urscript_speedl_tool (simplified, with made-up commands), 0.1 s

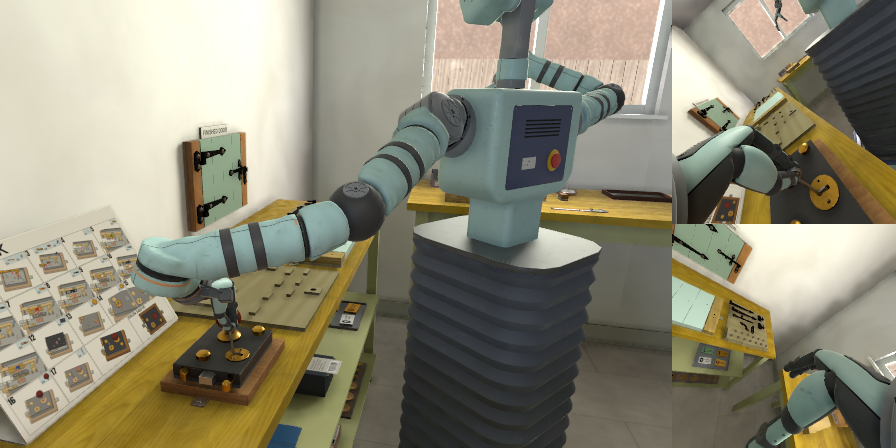R 496 62 1625, 0 100 0, -60 0 80, 81, tips 13 -10 103, 18 89 104, 3 90 105. L -174 382 731, 16 97 18, -15 21 -97, 0, tips 12 -33 104, 20 -41 105, 6 -42 106. Base. Camera 478, 1 27 96, 100 -2 0

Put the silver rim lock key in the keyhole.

right: speedl(in_tool([0.002, 0.005, 0.001, 0.00, 0.00, 0.00]), a=5)
right: rq_move(0)
right: set_thumb([0.000, 0.000, 0.000])
right: set_index([0.000, 0.000, 0.000])
right: set_middle([0.000, 0.000, 0.000])
left: speedl(in_tool([0.017, -0.013, 0.012, 0.07, -0.30, 0.08]), a=5)
left: rq_move(255)
left: set_thumb([0.000, 0.000, 0.000])
left: set_index([0.000, 0.000, 0.000])
left: set_middle([0.000, 0.000, 0.000])
set_base([0.000, 0.000, 0.00])
